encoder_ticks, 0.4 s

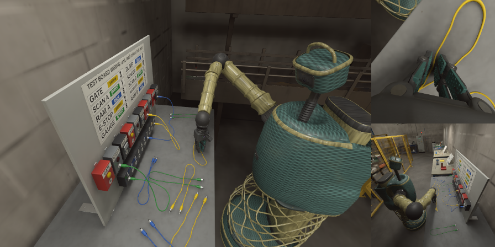R joints 126 42 52 135 -78 -64 142, 510 -122 19, 0 0 -100, 87 50 0, 17. Torso joints 486. Base. Camera 539 746 831, 6 -81 -58, -100 -10 2
3484,2521,2642,3583,1160,1321,3659,17,486,0,0,2048

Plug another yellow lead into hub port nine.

3481,2519,2640,3583,1154,1325,3656,0,486,0,0,2048
